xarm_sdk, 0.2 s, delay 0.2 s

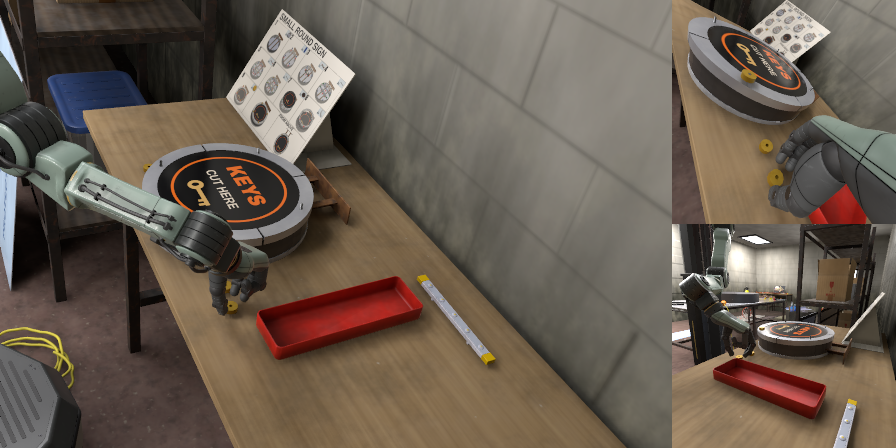R 465 -466 34, 0 0 -100, 92 40 0, 34, tips 19 30 148, 31 83 150, 8 82 150, -13 49 79. Base. Camera -54 -1223 908, 57 57 -59, 78 -61 16
arm.set_servo_cartesian([465.1, -465.8, 33.7, -179.9, 0.1, 113.4])
arm.set_gripper_position(247)
arm.move_thumb(19.3, 29.9, 148.4)
arm.move_index(30.7, 82.7, 149.6)
arm.move_middle(7.7, 82.4, 150.0)
arm.move_ring(-13.4, 48.7, 79.4)
base.move(0.0, 0.0, 0.0)

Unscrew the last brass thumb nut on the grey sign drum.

arm.set_servo_cartesian([466.2, -448.0, 87.4, -179.8, 0.3, 100.2])
arm.set_gripper_position(249)
arm.move_thumb(19.4, 30.1, 148.5)
arm.move_index(31.1, 83.1, 149.4)
arm.move_middle(7.7, 82.3, 150.1)
arm.move_ring(-13.9, 49.1, 78.8)
base.move(-0.1, 0.0, 0.0)
